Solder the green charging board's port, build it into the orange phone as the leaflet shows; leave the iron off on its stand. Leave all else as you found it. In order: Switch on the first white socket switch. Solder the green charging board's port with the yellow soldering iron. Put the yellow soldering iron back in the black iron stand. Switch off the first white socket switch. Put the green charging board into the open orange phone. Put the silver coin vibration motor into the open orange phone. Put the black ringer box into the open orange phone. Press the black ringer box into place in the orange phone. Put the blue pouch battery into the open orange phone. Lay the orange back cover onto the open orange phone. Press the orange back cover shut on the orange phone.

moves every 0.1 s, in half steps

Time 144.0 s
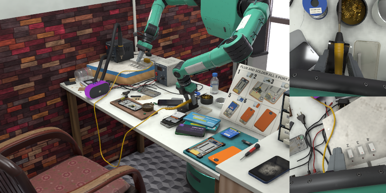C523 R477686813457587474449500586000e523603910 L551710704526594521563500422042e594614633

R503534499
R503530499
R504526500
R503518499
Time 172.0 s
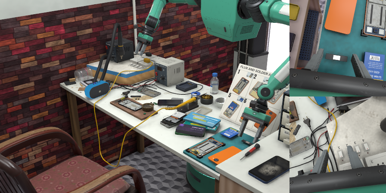C523 R478673813457586474449500586045e527598913 L600707596461587469438500578069e683591629

hold
hold
hold
L500506500
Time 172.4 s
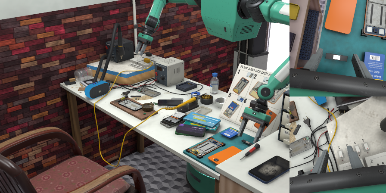C523 R479672814457586474449500586045e527598913 L601707596461587469437500578071e683591629

L501512498500498500500
L502514501
L502512501
hold
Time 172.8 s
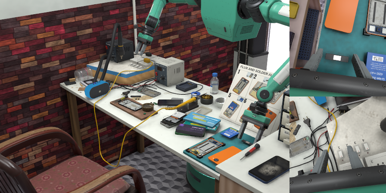C523 R479672813457586474449500586045e527598913 L601710596461587468437500578071e681592628

hold
hold
L501498503500500500497
hold
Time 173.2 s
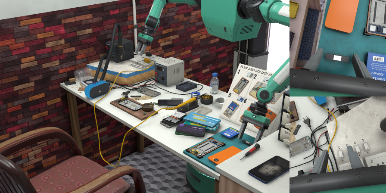C523 R479672814457586474449500586045e527598913 L601710596461587468437500577069e681593628

L502498501500500500497
L502498501500500500497
L502498501500500500497
L502498501500500500497
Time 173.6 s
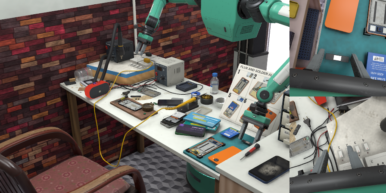C523 R479672814457586474449500586045e527598913 L601710596462587469437500578063e681593628

L502498501500500500497
L501498503500500500497
L499498502500500500497
L500498500500500500497
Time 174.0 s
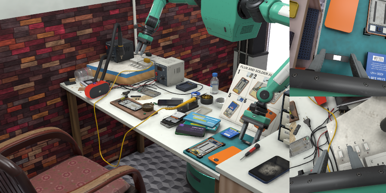C523 R479672814457586474449500586045e527598913 L600710596462587469437500578058e681593628

L502498501
L502498501499500502497
hold
L502498501500500500500
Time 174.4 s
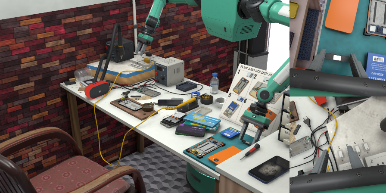C523 R479672814457586474449500586045e527598913 L600710596461587468437500577057e681593628

hold
L501498503
hold
hold
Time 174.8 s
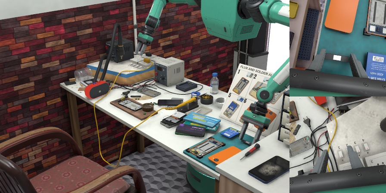C523 R479672814457586474449500586045e527598913 L600710596461587469437500578057e681593628

L502486501
L496474500
L470472496
L441476493
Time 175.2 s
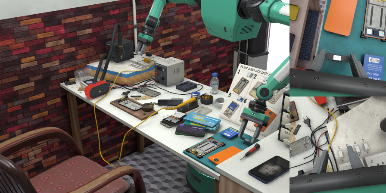C523 R479672814457586474449500586045e527598913 L598706596461587468437500577057e682592629

L419486492
L411494490
L409498489e434530478
L409498489
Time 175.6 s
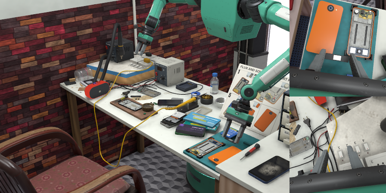C523 R478673813457586474449500586045e527598913 L579705593461587469437500577057e671598624

L409494489
L412498492
L413500491
L422502491
